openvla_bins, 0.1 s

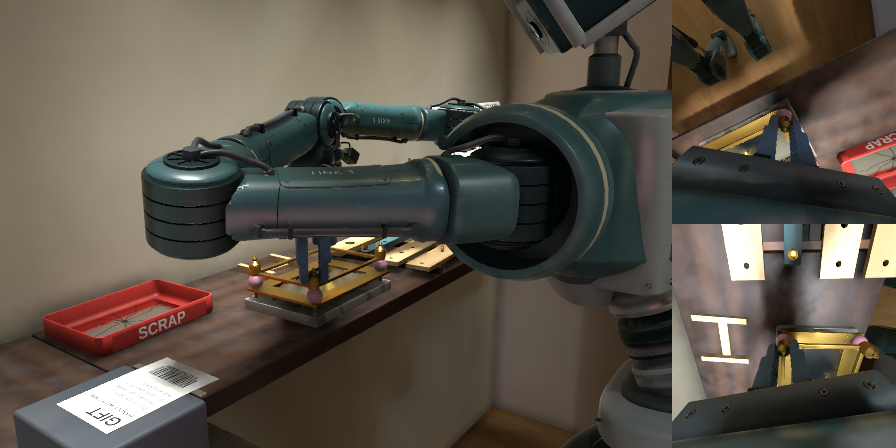R -20 24 1071, 2 97 23, 93 7 -37, 16. L -31 70 870, 1 97 24, -97 7 -21, 17. Base. Camera 1191, -2 -97 -23

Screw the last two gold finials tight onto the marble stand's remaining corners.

128 128 128 128 166 137 22 128 128 128 128 167 137 20 128 128 128
